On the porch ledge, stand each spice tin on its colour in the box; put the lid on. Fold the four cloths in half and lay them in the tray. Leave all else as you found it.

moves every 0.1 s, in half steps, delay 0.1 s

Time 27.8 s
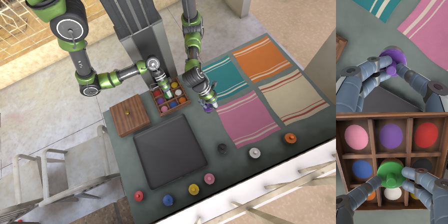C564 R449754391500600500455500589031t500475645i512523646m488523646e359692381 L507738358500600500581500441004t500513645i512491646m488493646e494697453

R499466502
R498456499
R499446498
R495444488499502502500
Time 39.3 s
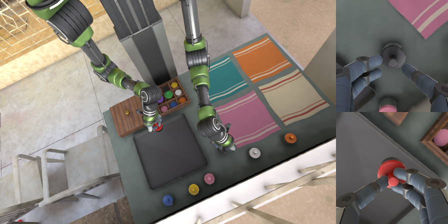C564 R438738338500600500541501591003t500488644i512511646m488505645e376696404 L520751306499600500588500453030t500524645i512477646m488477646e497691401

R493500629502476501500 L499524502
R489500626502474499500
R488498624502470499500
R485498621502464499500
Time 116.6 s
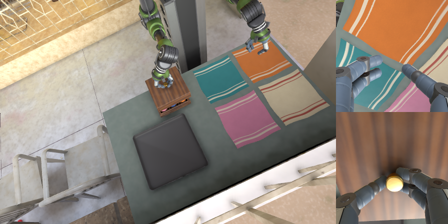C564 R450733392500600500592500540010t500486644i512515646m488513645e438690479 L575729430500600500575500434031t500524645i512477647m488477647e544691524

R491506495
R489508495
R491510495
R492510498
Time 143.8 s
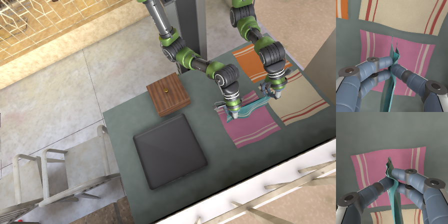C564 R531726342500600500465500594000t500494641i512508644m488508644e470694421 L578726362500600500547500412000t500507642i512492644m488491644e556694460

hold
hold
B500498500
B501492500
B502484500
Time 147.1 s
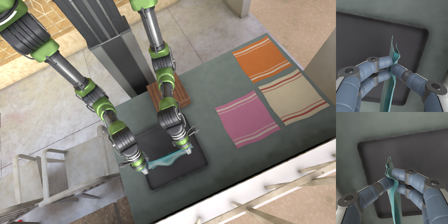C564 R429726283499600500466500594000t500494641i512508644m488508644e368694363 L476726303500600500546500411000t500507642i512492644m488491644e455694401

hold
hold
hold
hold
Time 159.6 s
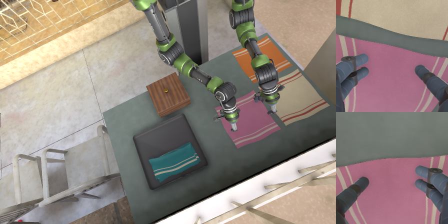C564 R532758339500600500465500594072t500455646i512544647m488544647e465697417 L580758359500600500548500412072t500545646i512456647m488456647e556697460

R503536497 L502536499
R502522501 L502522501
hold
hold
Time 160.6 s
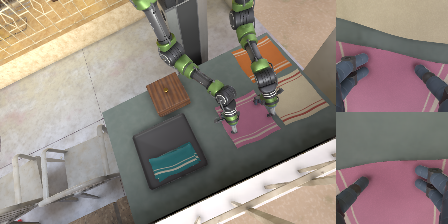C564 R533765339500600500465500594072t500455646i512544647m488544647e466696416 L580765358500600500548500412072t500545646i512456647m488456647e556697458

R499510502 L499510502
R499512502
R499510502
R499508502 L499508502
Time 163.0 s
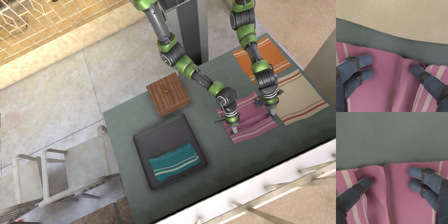C564 R533765338500600500465500594057t500460645i512533646m488534646e467696415 L580766358500600500548500412058t500538645i512462646m488464646e556697457

Rt500503500i500500501m500500501 Lt500497500i500502501m500502501
R496508507t500512499i500492500m500492500 L499506504t500488498i500508499m500511499
Rt500519497i500486498m500485498 Lt500480496i500514498m500518498
Rt500521495i500483497m500483497 Lt500480495i500516498m500520497
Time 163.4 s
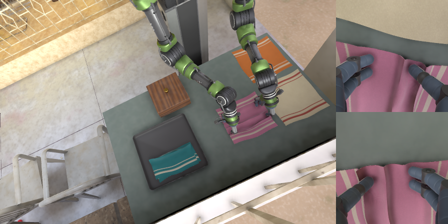C564 R533765338500600500466500594050t500465645i512532646m488533646e467696415 L580766359500600500548501412050t500532644i512465646m488463646e556697458

Rt500514496i500484497m500484497 Lt500486496i500516498m500518497
Rt500505500i500489499m500490499 Lt500495500i500511499m500511499
Rt500499501i500494500m500497500 Lt500500501i500509499m500503500
Rt500493503i500500501m500505502 Lt500507503i500502501m500495502
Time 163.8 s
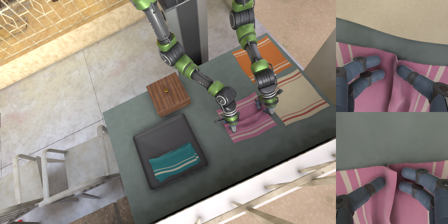C564 R533766339500600500466500594022t500481642i512523645m488517644e467696415 L580766359500600500548500412020t500516641i512474645m488482644e556697458

Rt500489503i500505502m500512503 Lt500513504i500496502m500489503
Rt500489503i500507502m500513502 Lt500514504i500495502m500488503
Rt500490502i500508502m500512502 Lt500510502i500495501m500491501
Rt500491501i500508501m500511501 Lt500507501i500495502m500491501
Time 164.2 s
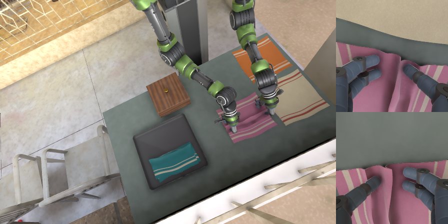C564 R533766338500600500466500594035t500473645i512526646m488525646e467696415 L580766358500600500548500412036t500527645i512472646m488475646e556697458

Rt500492501i500508501m500510501 Lt500506501m500491501
Rt500493501i500508501 Lt500506501i500495502m500492501
Rt500503500i500500501m500500501 Lt500497499i500500501m500501500
Rt500513497i500493499m500492499 Lt500490498i500505499m500507499
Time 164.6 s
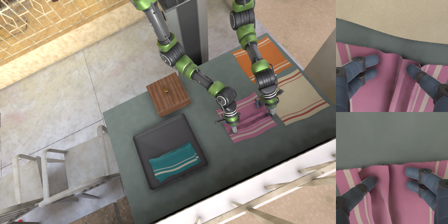C564 R533766338500600499465501594046t500467645i512529646m488530646e467696415 L581765358500600500548500412045t500532646i512471646m488469646e556697458

Rt500521494i500487497m500486497 Lt500483496i500510498m500513498
R497506503t500520494i500485497m500484497 Lt500483495i500512497m500515497
Rt500514496i500486497m500485497 Lt500486495i500513497m500516496
Rt500504500i500491499m500493499 Lt500494499i500509499m500510499
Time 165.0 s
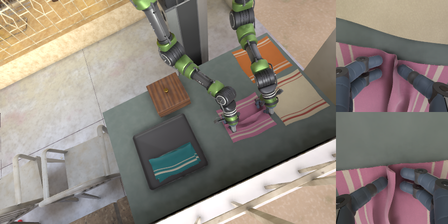C564 R533766339500600500466500594013t500487640i512519644m488516643e467696415 L580766359500600500548500412018t500515641i512478644m488480644e556697458

R498504499t500498503i500496501m500499501 L500504500t500501502i500505501m500502501
Rt500496503m500502502 Lt500504503i500503501
R498506501t500495503i500498501m500503502 Lt500505503i500502501m500498502
Ri500499501 L500506500i500501501m500498501
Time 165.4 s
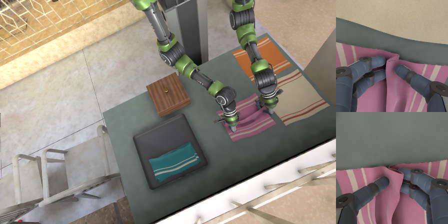C564 R533766339500600500466500594011t500487642i512516644m488513644e467696415 L580766359500600500548500412013t500514642i512482644m488486644e556697458

Rt500496502i500500502m500503502 Lt500503501i500500501m500497501
Rt500494502i500503502m500506502 Lt500505501i500498501m500495501
Rt500491502i500506502m500509502 Lt500508502i500496502m500492502
Rt500491502i500507502m500510502 Lt500508502i500495502m500492502
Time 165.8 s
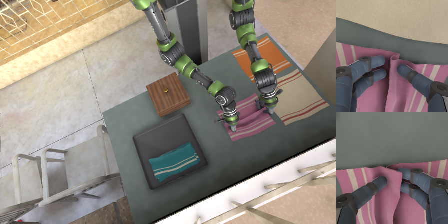C564 R533766339500600500466500594015t500484644i512517645m488515645e467696415 L580766358500600500548500412019t500518644i512481645m488484645e556697458

Rt500491502i500508502m500510502 Lt500508502i500495502m500491502
R497506503t500491502i500509502m500510502 Lt500507501i500495502m500491502
Rt500491502i500510502m500510502 L499506504t500507501i500494502m500491502
Rt500491502i500510502m500510502 Lt500506501i500494502m500491502
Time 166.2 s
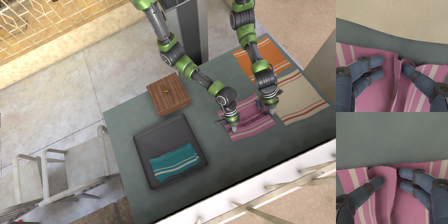C564 R533766338500600499466501594026t500477645i512520645m488520646e467696415 L580766358500600499548500412027t500524645i512479645m488480646e556697458

Rt500502500i500500501m500500501 Lt500498500i500499501m500500501
Rt500511497i500493499m500493499 Lt500489497i500505499m500507499
Rt500518494i500487497m500486497 Lt500481494i500511497m500513497
Rt500518493i500486496m500485496 Lt500480492i500514496m500515495
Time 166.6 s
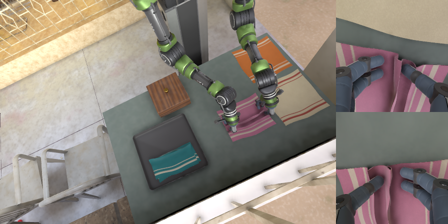C564 R533766339500600500466500594021t500482644i512520645m488520646e467696415 L580766358500600500548500412022t500520644i512481645m488481646e556697458

Rt500513495i500486496m500486496 Lt500485494i500513496m500515495
Rt500505499i500491498m500493498 Lt500494499i500508499m500508498
Rt500499503i500497501m500499501 L500504500t500502503i500503501m500501501
R498504501t500496503i500500501m500500501 Lt500504504i500501502m500500502
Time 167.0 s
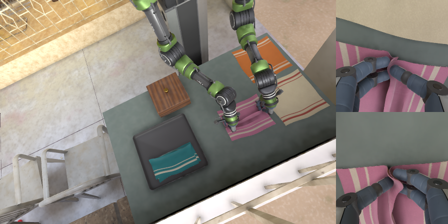C564 R533766339500600500466500594000t500494640i512510643m488510643e467696415 L580766358500600500548500412000t500505639i512489643m488491643e556697458

R499506502t500496503i500501502m500501502 Lt500505503i500500501m500499501
Rt500496502 Lt500505503i500499501m500499501
Rt500497502i500502502m500503502 Lt500505503i500499502
Rt500497502 Lt500505503i500498502m500498502
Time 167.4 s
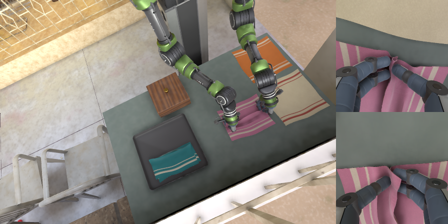C564 R533766339500600500466500594003t500490643i512510644m488510644e467696415 L580766358500600500548500412002t500508642i512489644m488491644e556697458

Ri500503502 Lt500505502m500497501
Rt500495502i500504502m500505502 Lt500506502i500496501m500496501
Rt500493502i500506502m500506502 Lt500508503i500495502m500493502
R498506501t500492502i500507502m500507502 Li500494502m500493502
Rt500491502i500508502m500508502 Lt500509503i500494502m500493502
Rt500491502i500508502m500509502 L499506504t500510503i500493503m500492502
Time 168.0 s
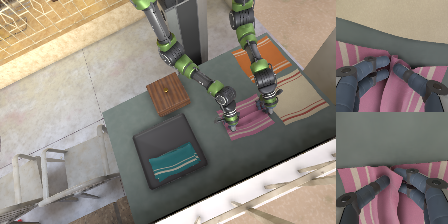C564 R533766338500600499466501594006t500488644i512511645m488511645e467696415 L580766358500600499548499412006t500511643i512488645m488488645e556697458

Rt500491502i500509502m500509502 L499506504t500511503i500493503m500492502
Rt500492502i500509503 Lt500512503i500492503m500492502
Rt500501500i500501501m500501501 Lt500501501i500498501m500500501
R496508505t500511496i500493498m500493498 Lt500493498i500503499m500506499
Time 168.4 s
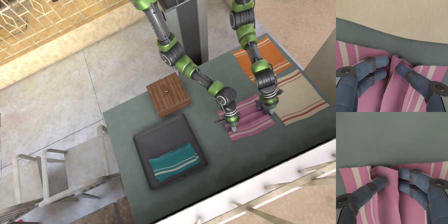C564 R533766338500600499465501594017t500482645i512515645m488516646e467696415 L580766358500600499548499412014t500516644i512486646m488484646e556697458

Rt500519492i500487496m500487496 L499506504t500486495i500509497m500511497
Rt500519491i500487495m500486495 Lt500482492i500512495m500514494
Rt500512495i500489496m500489496 Lt500485493i500512496m500514495
Ri500490496m500490496 Li500511496m500510496
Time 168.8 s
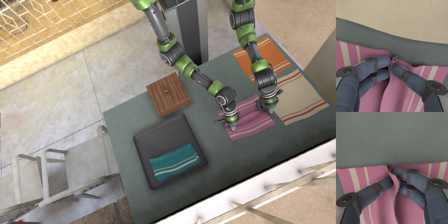C564 R533766339500600500466500594000t500495640i512510644m488510644e467696416 L580766359500600500548500412000t500505641i512490644m488491644e556697458

Rm500489496 L499504502t500492497i500509497m500509497
Rt500509496i500489496 Lt500494498i500508498m500508498
L499506502t500495498i500507498m500506498
Lt500496499i500505498m500505498
Rm500488496 Lt500491496i500510496m500510496
R500506500 Lt500489495i500511496m500511496
Li500512495m500511495
Ri500489496 L501506502t500489494m500512495
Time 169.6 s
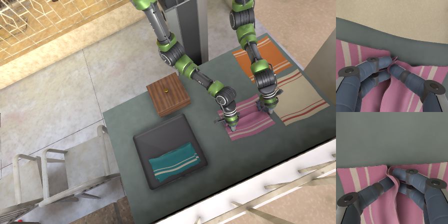C564 R533766339500600500465500594000t500495641i512509644m488510645e467696415 L580766358500600499548500412000t500504641i512492644m488492645e556697458

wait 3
Rt500510495m500488495
hold
hold
R498498499 L499498502
R498486499 L499486502
R498468499 L499468502
R499448502i500488495 L499448502
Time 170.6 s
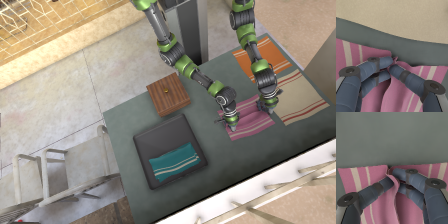C564 R533765338500600500465500594000t500495641i512509645m488509644e467696415 L580765358500600500548500412000t500504641i512493644m488492645e556697458

R499432504 L499434504t500488494
R498424506 L499426504
R499422504 L499422504
R499422502 L500422500
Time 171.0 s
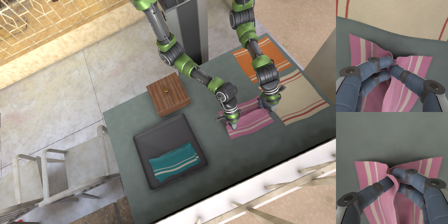C564 R533755339500600500466500594000t500495641i512509645m488508644e466696417 L580755358500600499548500412000t500504641i512493644m488492645e556697459

R500422500 L500422500502500501500
R500422500 L500422500
R499420502 L499422502
R498422501 L499422502
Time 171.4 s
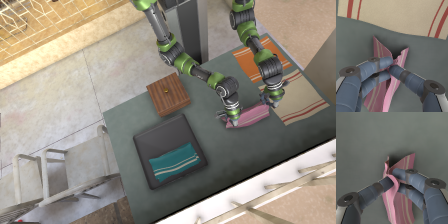C564 R533743339500600500465500594000t500495641i512509645m488508644e466696416 L580743358500600500548500412000t500504641i512493644m488492645e556697459

R498424501 L499424502
R498430501 L500428500
R499442502 L500442500
R499458502 L499458502
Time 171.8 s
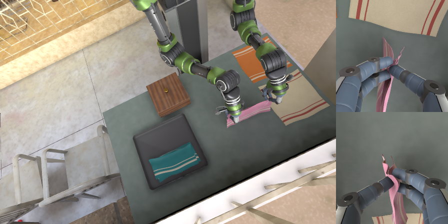C564 R533731339500600499465500594000t500495641i512509645m488508644e467696415 L580731358500600500548500412000t500504641i512493644m488492645e556697457

R499474502 L499474502
hold
hold
hold
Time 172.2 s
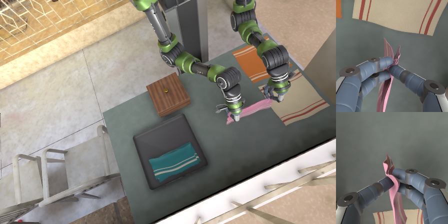C564 R533727339500600500466500594000t500495641i512509645m488508644e468696414 L580727358499600500548500412000t500504641i512493644m488492645e557696455

hold
hold
hold
hold
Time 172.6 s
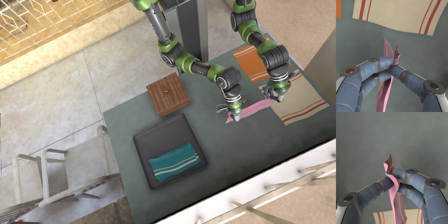C564 R533727339500600500465500594000t500495641i512509645m488508644e468696414 L580727358499600500548500412000t500504641i512493644m488492645e557696455

B500499500
B500494500
B500486500
L496498501501502498500 B500476500
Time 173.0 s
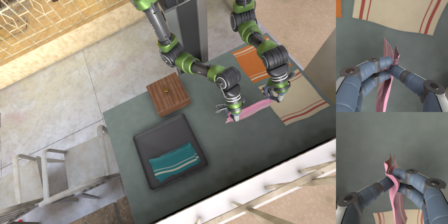C564 R532727338499600500466500594000t500495641i512509645m488508644e467696414 L580727358499600500548501412000t500504641i512493644m488492645e556696455

B500467500
R490500497501500498500 B500458500
B501451500
B501444500
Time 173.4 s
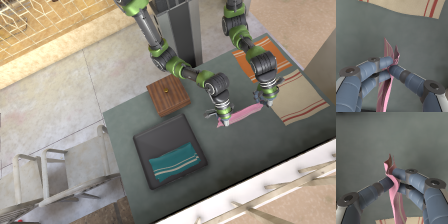C564 R519727332500600500465500594000t500495641i512509645m488508644e456696409 L566727352500600500547500412000t500504641i512493644m488492645e545696450

B501439500
R499498502 B500435500
B500432500
B500429500
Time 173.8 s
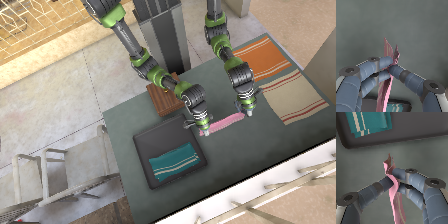C564 R495727322500600500465500594000t500495641i512509645m488508644e434696399 L543727341500600501547500412000t500504641i512493644m488492645e522696439

B501428500
B501428500
B501429501
B500432501
